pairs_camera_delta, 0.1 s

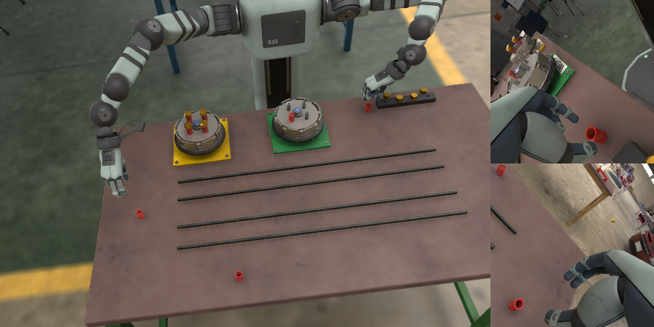R -331 58 1144, 9 62 78, 4 78 -63, 40, tips 13 13 105, 20 65 105, 5 65 105, -9 34 56. L 427 -223 1409, 8 62 78, 100 -9 -4, 18, tips 13 -18 105, 13 -61 105, 6 -36 62, -8 -34 56. Base. Camera 1052, -9 -62 -78

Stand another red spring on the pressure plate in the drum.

R: position x=+0 y=+0 z=+0 thumb thumb_x=+0 thumb_y=+0 thumb_z=+0 index index_x=+0 index_y=+0 index_z=+0 middle middle_x=+0 middle_y=+0 middle_z=+0 ring ring_x=+0 ring_y=+0 ring_z=-1 | L: position x=-1 y=+0 z=+0 grip=-1 thumb thumb_x=+0 thumb_y=+0 thumb_z=+0 middle middle_x=+0 middle_y=+0 middle_z=+0 ring ring_x=+0 ring_y=+0 ring_z=+0 | base forward=+0 left=+0 turn_left=+0.0
